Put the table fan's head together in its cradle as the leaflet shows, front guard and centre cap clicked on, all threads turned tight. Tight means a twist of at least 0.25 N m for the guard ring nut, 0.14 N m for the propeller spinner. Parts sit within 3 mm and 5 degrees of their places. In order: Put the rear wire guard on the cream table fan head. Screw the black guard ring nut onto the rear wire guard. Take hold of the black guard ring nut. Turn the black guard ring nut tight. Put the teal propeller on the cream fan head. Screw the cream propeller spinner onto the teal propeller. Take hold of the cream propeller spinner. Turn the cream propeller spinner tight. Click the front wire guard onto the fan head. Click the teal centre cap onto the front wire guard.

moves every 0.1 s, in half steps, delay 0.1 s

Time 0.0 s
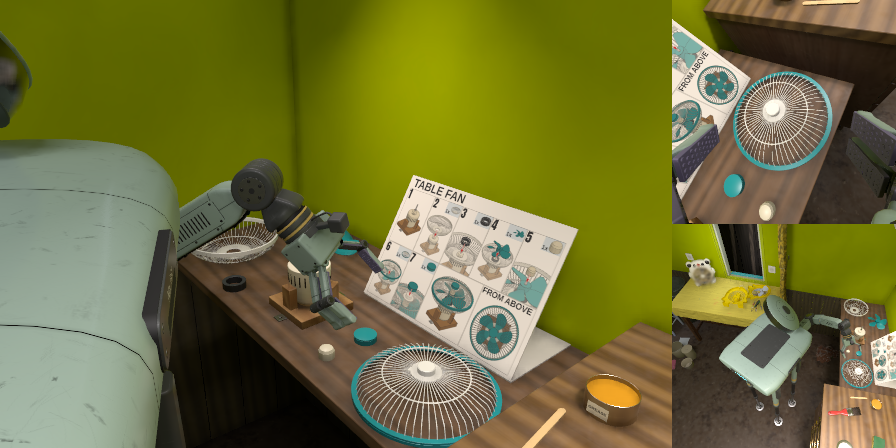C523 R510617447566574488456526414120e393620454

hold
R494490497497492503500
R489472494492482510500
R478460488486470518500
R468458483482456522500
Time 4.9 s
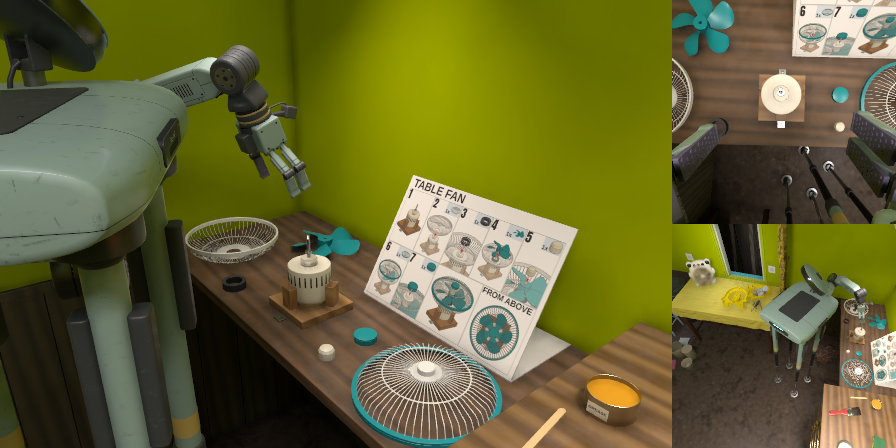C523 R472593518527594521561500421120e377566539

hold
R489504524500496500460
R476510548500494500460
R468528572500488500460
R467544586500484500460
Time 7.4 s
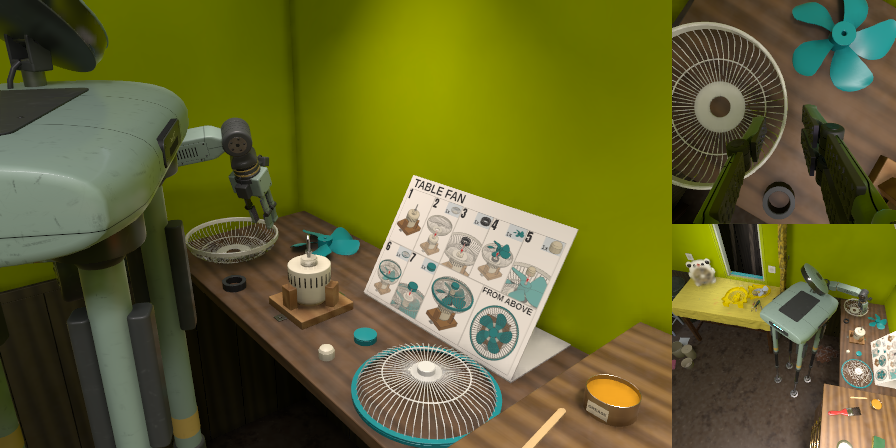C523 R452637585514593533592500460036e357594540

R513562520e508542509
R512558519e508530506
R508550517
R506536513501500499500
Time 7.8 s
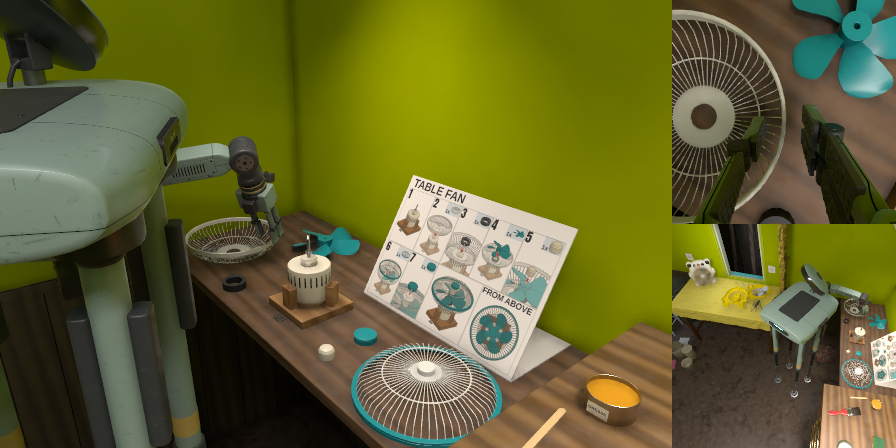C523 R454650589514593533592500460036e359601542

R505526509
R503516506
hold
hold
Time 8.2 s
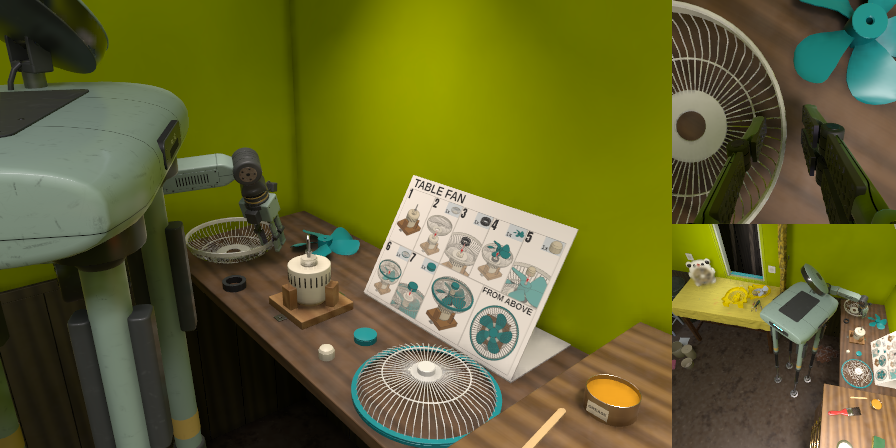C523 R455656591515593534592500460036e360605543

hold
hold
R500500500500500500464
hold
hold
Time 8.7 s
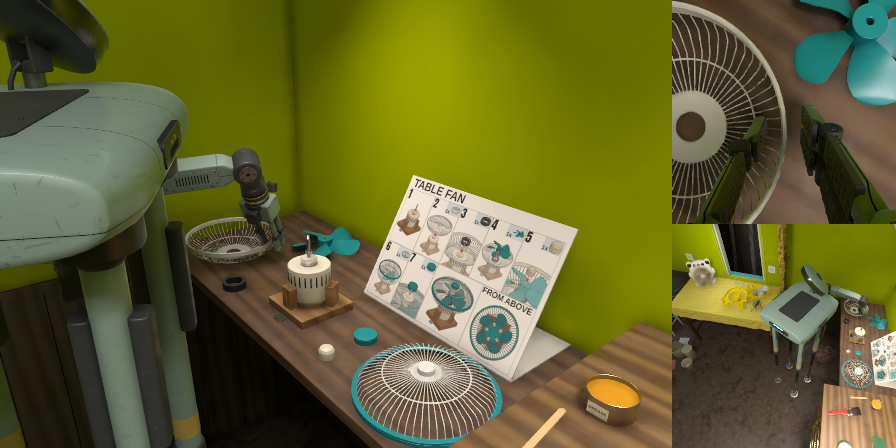C523 R455656591515593534592500460032e360605543

hold
hold
hold
hold
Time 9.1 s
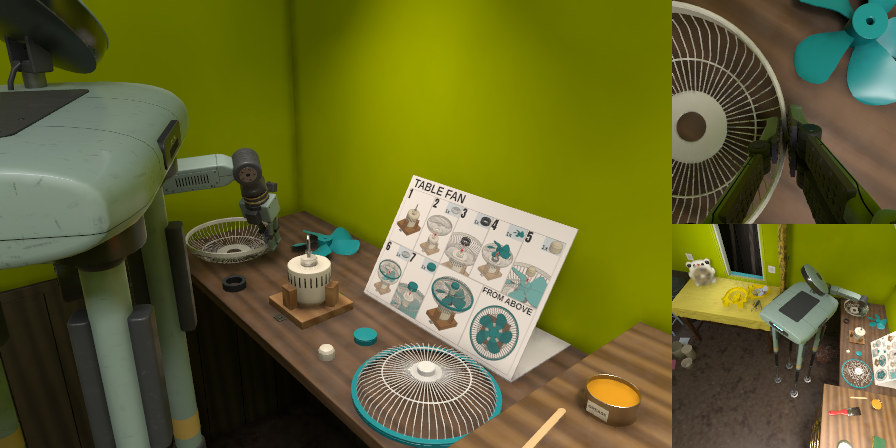C523 R455656591515593534592500460007e360605543

hold
hold
hold
R499494499499500499500
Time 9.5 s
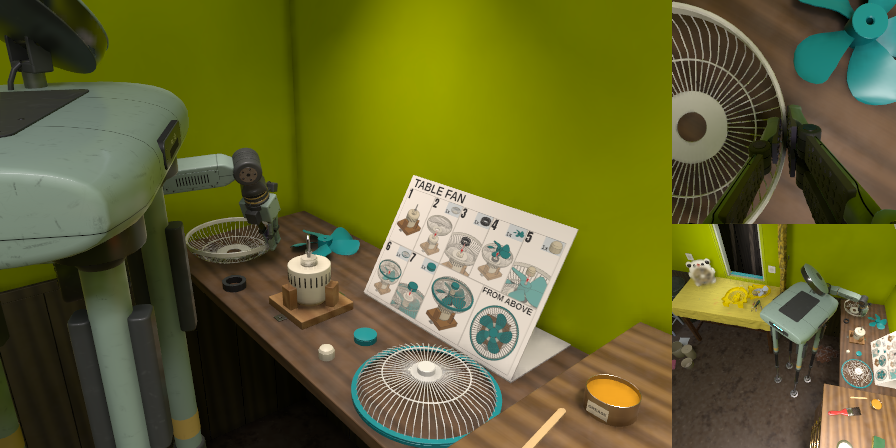C523 R455656591514593534592501460006e360604543

R500472497
R503446492499502499500
R513430467501508501500
R524424440503514503500
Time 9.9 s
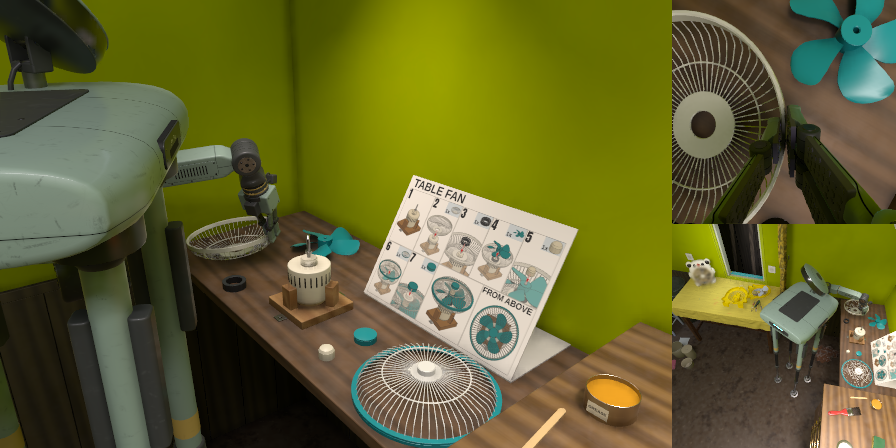C523 R455648589516593533591500458005e360601542

R532426422503518506500
R534432415503520506500
R536438411503522506500
R536444408503524506500
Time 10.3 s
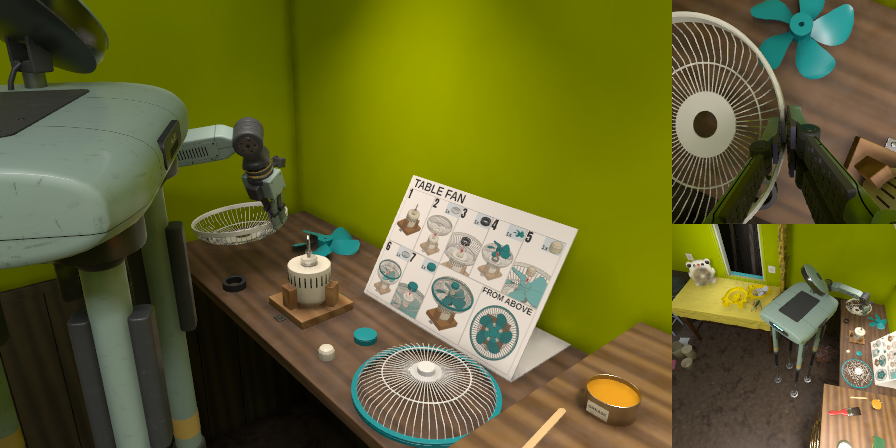C523 R462633573517593533585503447005e363592542

R539446406504526507500e535464506
R537448407505526506500
R539450406505528506500
R539452406505528506500
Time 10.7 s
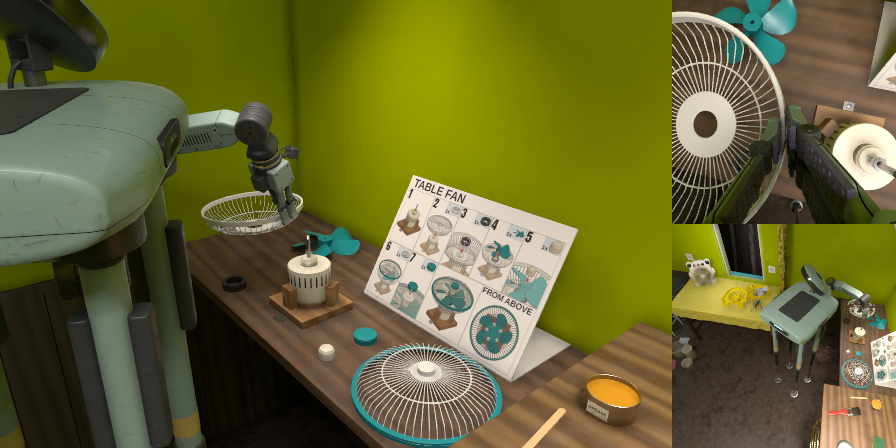C523 R470621553520593532573508432005e369584543

R539454403505528506500
R539456403507526505500
R539460403506526503500e562464497
R539462403506524503500e568464495
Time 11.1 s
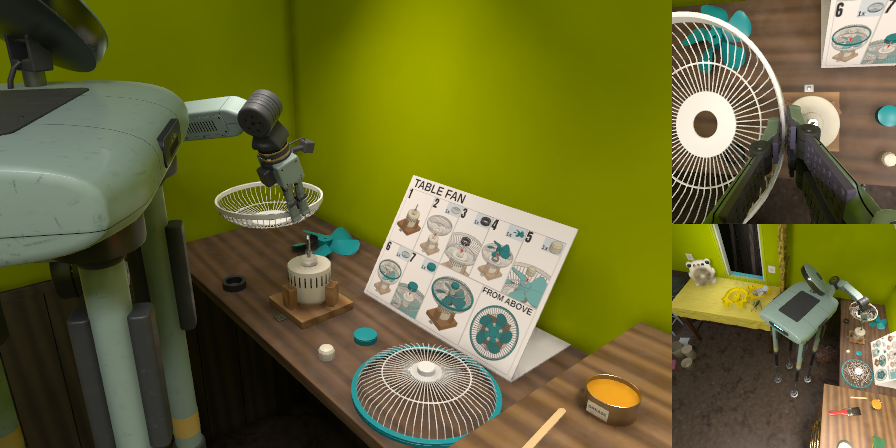C523 R479612532523592532558514420005e380575543

R540466401506522503500e573462491
R540468399506522503500
R537478404504520502500e576466483
R534490415504514502500e584496494
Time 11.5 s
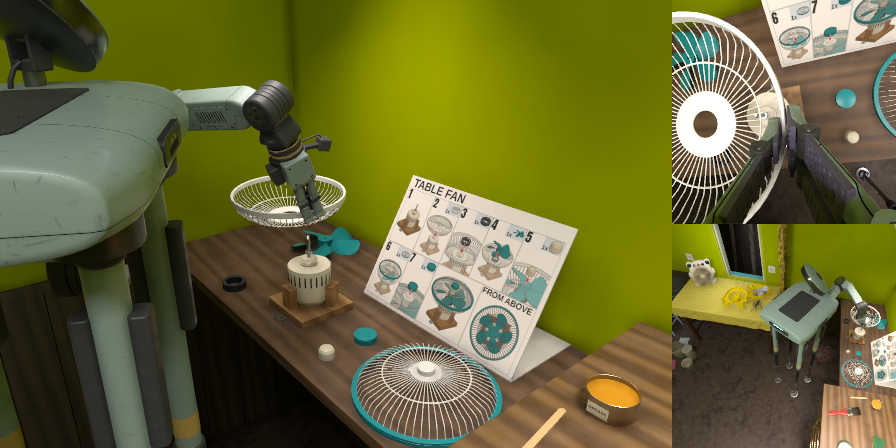C523 R487605511526591532543518412005e395567541

R524508440503510500500e568514501
R516520461501508501500
R506514483
hold
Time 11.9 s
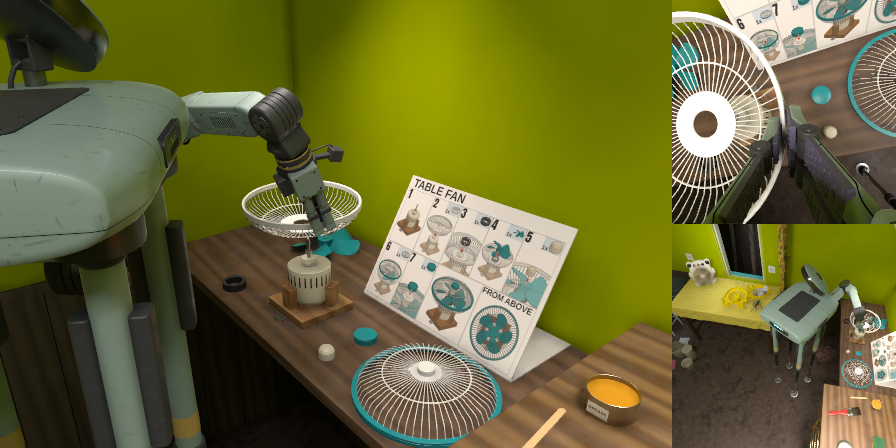C523 R492607499527591531537520409005e409567540

hold
hold
R504522499500500500500
R509544498499500499500
R510556499497500497500
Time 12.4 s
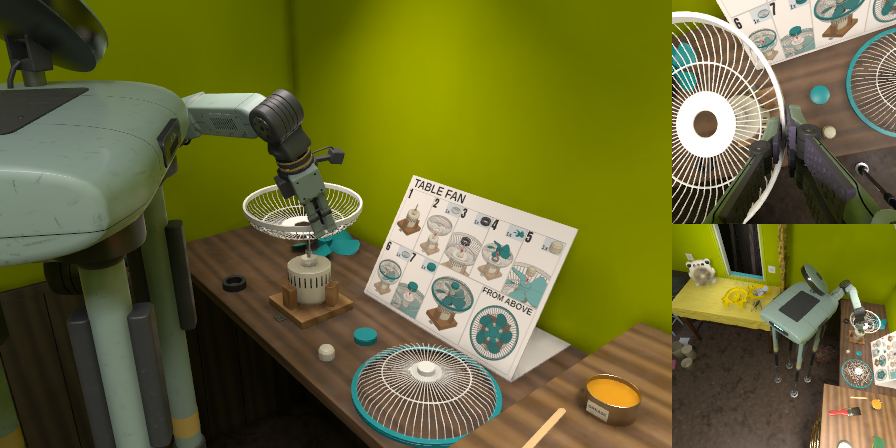C523 R493608499528591530537519409005e410567541

R508556500
R504552499499500499500
R503542497e508524509
R500530500e505518506
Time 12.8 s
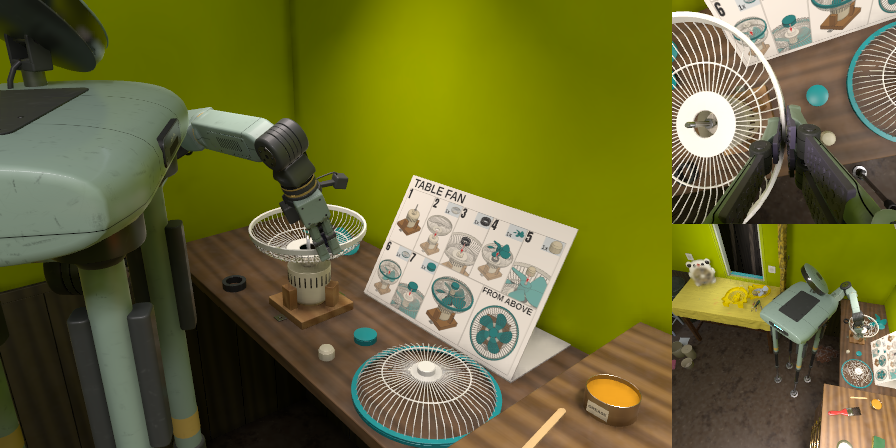C523 R495620499529591528537517409005e410572543

R500522500
R499516501
R499516501
R500518503
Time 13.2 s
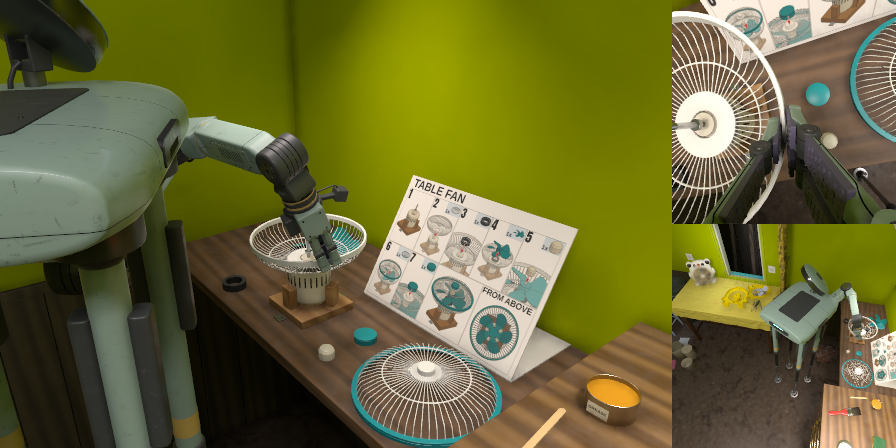C523 R495626499529591529537517409005e411575544

R500516503499500501500
R499508501
R499502501
hold
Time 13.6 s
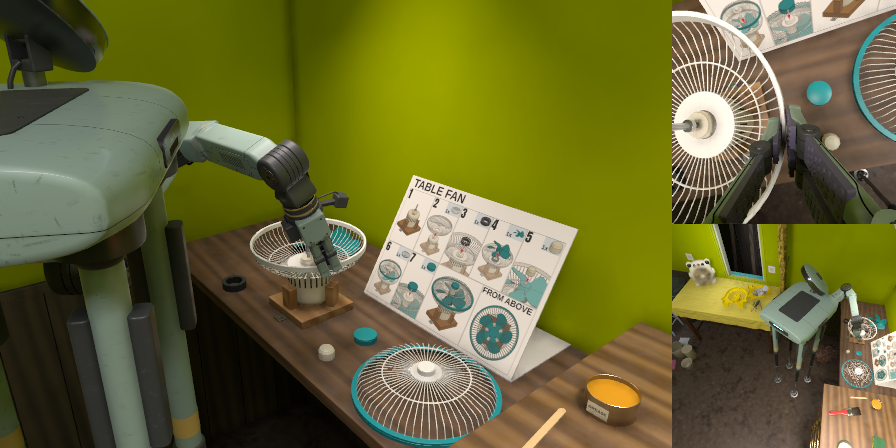C523 R495629500529591528537516409005e411576544

hold
R500502500500500500540
R500502500500500500540
R500502500500500500540
R499496501500498500540
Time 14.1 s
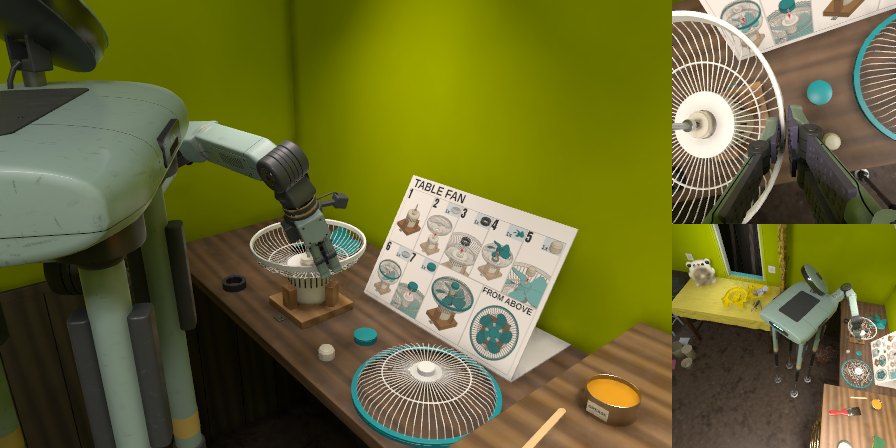C523 R494629500529591528537516409011e411576544

R489474497499498499540
R473452497499494499540
R447448519497486500540
R427456545494480500500
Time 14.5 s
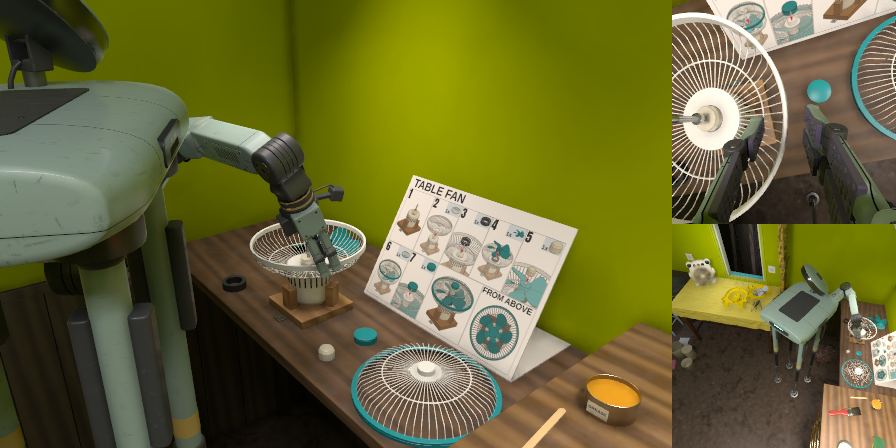C523 R492624499529591528539516409045e408574544

R415468564493472498500e392518512
R412480569490468498500
R413490574490464498500
R413494576492462500500
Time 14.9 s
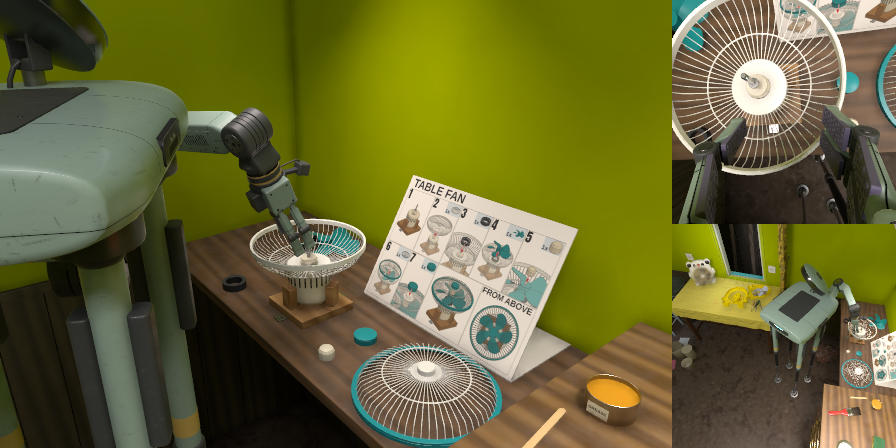C523 R475616511525592528556510418076e387577545

R414498578493462498500e378502467
R417502575493462498500e385498459
R414506578493462498500
R415512579493464498500
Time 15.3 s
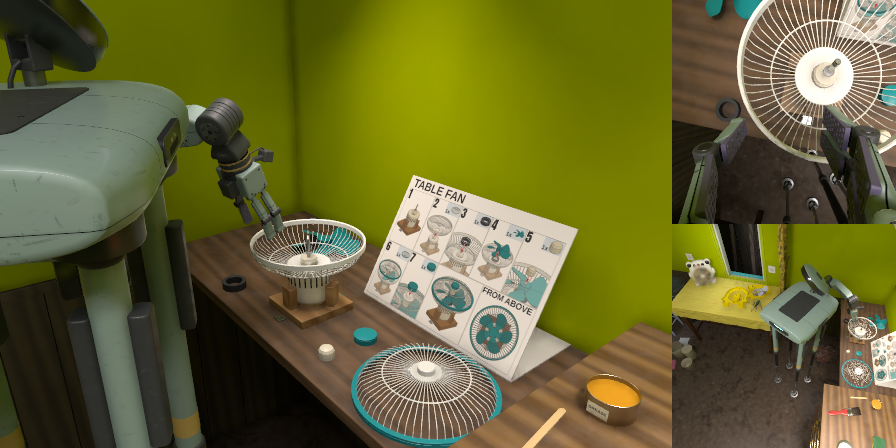C523 R456616527519594529576504435076e362580539

R420520578496468498500e415520453
R423530575499470499500e416506443
R438554559499476499500e436518456
R460576539499484499500e457540477
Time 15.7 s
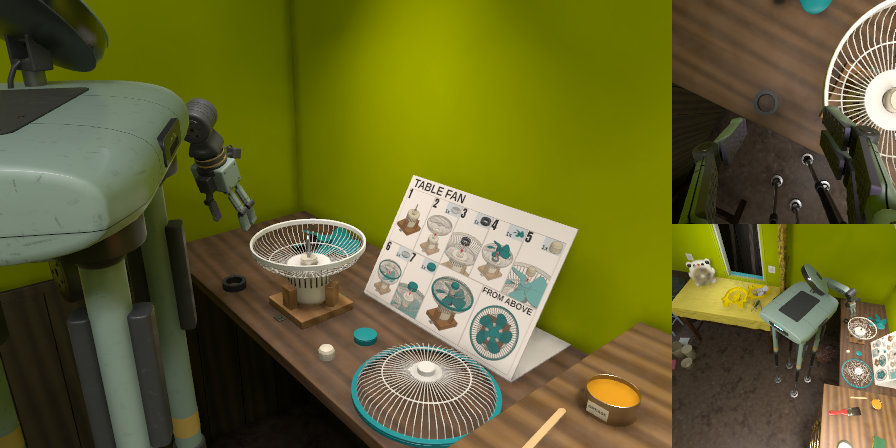C523 R439620543514595529590500456076e342585529

R482590519e479546492
R494590505e490542498
R500574497e496534501
R500554497e499528501
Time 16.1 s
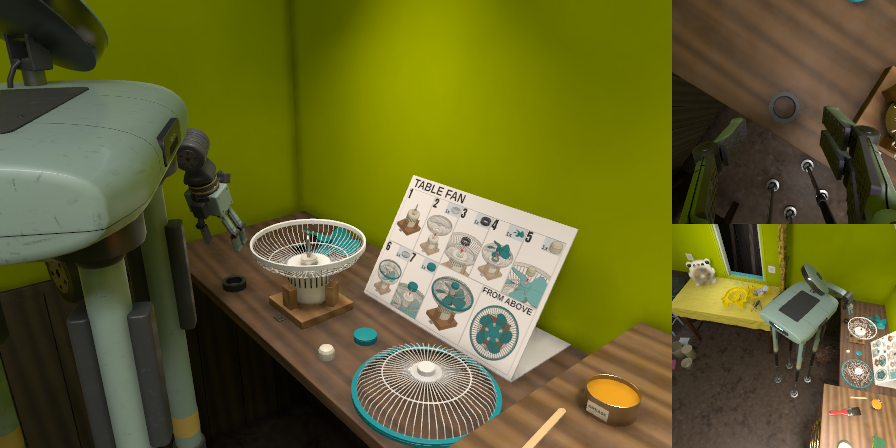C523 R433638548513595529593499462076e336594526

R501528499
R501510499500500500500
hold
hold
